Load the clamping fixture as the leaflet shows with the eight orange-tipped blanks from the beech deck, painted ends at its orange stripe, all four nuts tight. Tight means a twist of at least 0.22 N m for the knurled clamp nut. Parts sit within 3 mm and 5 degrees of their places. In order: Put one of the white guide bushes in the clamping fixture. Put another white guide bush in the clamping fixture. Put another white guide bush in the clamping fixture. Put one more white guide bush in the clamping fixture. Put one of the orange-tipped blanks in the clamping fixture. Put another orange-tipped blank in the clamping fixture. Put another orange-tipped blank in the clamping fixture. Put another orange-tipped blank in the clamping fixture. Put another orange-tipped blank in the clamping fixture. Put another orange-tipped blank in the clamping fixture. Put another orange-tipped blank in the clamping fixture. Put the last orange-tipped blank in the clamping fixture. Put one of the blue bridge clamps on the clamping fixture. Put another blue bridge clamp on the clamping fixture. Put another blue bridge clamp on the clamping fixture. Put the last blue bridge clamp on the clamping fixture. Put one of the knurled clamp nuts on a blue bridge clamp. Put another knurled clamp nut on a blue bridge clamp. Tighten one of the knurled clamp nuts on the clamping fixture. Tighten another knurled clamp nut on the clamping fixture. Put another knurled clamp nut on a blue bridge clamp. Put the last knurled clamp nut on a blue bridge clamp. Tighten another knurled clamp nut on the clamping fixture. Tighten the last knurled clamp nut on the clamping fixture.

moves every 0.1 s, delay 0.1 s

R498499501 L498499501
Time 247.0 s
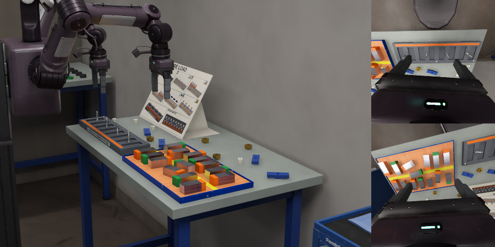C516 R477614760500600500461500592110e409539726 L411628838500600500461500592110e360531893

R498497501 L499497501
R498491500e502492502 L499491500e502492499
R499483500e502483501 L498484500e502483499
R499476501e502478502 L498477500e501478499
R498472501e501477504 L498473501e499478500
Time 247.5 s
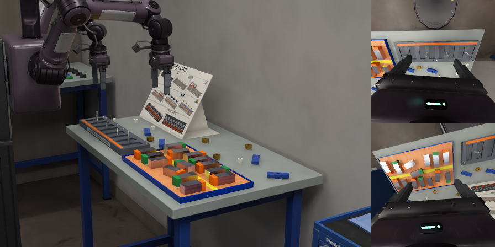C516 R477608760500600500461500592110e409533726 L411621838500600500461500592110e360524893

R498475500e501478503 L499476501e500479500
R498478501e502479502 L499479500e501480499
R499480501e502480501 L499480500e502480499
R499480500e502480501 L499479500e501480499
R498480500e502480501 L498480501e501480500
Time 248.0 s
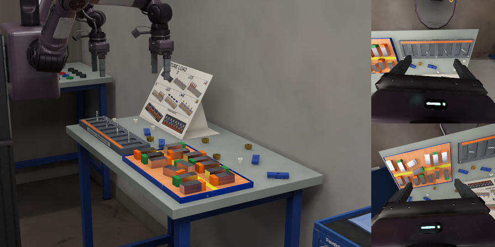C516 R477595760500600500461500592110e409521727 L411609838500600500461500592110e359513893

R498482501e503481500 L498483501e503481500
R498488501e504485499 L498489501e505484499
hold
R499499500
hold
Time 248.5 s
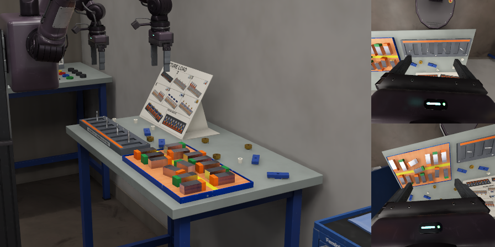C516 R477591760500600500461500592110e409515726 L411604838500600500461500592110e360507893

hold
hold
hold
R498498499
R499498495501501499500
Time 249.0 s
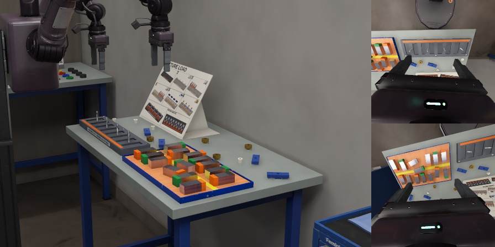C516 R477590760500600500461500592110e409515726 L411604838500600500461500592110e360507893

R500498491
R500499486502501499500
R500499482503502498500
R499499478503502498500 L498499500
R499500476504502498500
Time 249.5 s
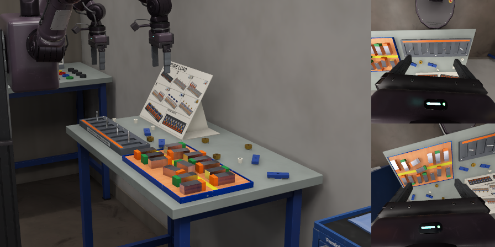C516 R478590751502600505464497593110e405518720 L411604838500600500461500592110e360507893

R499503474505502497500e489509483
R498506472505502497500
R496509472506502498500
R496513472507501498500
R495517474507500498500
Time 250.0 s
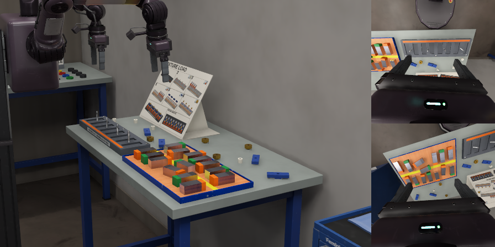C516 R478595736507598516466487593110e398526708 L411604838500600500461500592110e360507893

R494522477507499499500
R493526482508498499500e495529479
R494531488509497499500e497534479
R494534495509495499500e499535482
R494537502508493499500e503537485
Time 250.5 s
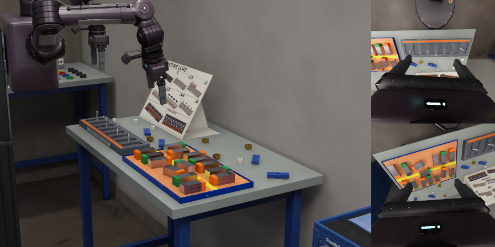C516 R475611727507594533461472588110e395543697 L411604838500600500461500592110e360507893

R495538510508491499500e507537488
R497538518508489499500e511536492
R498538525508487499500e515536495
R498536531507485498500e519536499
R498533537506483497500e521532502
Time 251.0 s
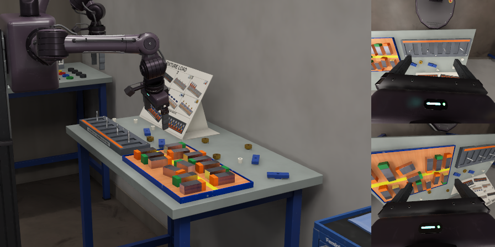C516 R474632738500588548442461571110e400562693 L411604838500600500461500592110e360507893

R499529540504482497500e526528506
R499525542503481496500e528524510
R499522543502480495500e529520512
R500518541501479495500e529517515
R500514538499479494500e530511517
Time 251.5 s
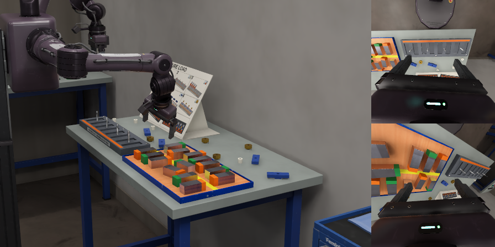C516 R475647760487585550417463542110e415575698 L411604838500600500461500592110e360506893

R502510535498479493500e530502519 Le503500498
R502507531496478492500e530497520
R503504526495479491500e526493520
R503502521494480492500e524490521
R506500515493481492500e523487522
